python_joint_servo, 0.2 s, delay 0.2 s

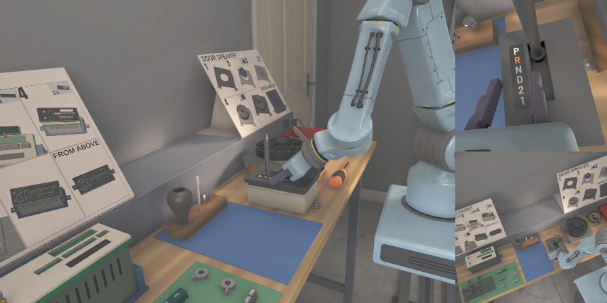R joints -43 19 13 141 -123 55 -41, 397 253 77, 79 0 -61, -1 -100 0, 41. Torso joints 501. Base. Camera 119 919 379, 52 -80 -31, -85 -52 -7
arm.servo_j([-0.742, 0.329, 0.234, 2.464, -2.141, 0.961, -0.714])
arm.gripper.move(0.041)
torso.move(0.501)
base.move(0.000, 0.000, 0.000)

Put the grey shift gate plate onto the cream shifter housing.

arm.servo_j([-0.753, 0.388, 0.232, 2.475, -2.199, 1.014, -0.658])
arm.gripper.move(0.033)
